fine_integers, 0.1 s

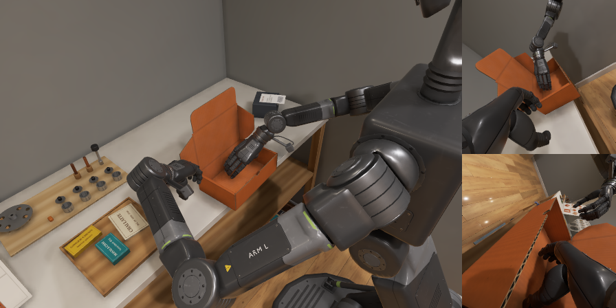R 506 -42 837, 45 5 -89, -5 100 3, 89, tips 14 -6 124, 21 98 125, 4 98 125, -13 99 122, -27 96 107. L 479 219 956, 9 -18 -98, -18 96 -19, 50, tips 15 -16 124, 21 -80 126, 4 -81 125, -12 -79 121, -28 -81 109. Base. Camera -68 613 1639, 53 -56 -64, -75 -66 -5
50556,-4179,83676,-628,26693,619,8909,1422,-595,12431,2081,9827,12541,370,9801,12544,-1255,9884,12166,-2740,9599,10652,47862,21939,95593,-2952,30381,-2842,4978,1523,-1577,12420,2081,-8000,12558,381,-8109,12510,-1210,-7950,12144,-2756,-8122,10918,0,0,0

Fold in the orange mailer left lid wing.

50347,-4351,82021,-740,26839,456,7468,1988,47,12583,2536,9982,12532,374,9821,12543,-1251,9904,12163,-2798,9777,10521,49253,22374,94909,-3681,29849,-3625,4152,1523,-1977,12420,2081,-7499,12558,382,-7568,12506,-1211,-7510,12143,-2756,-7622,10918,-1,12,-1
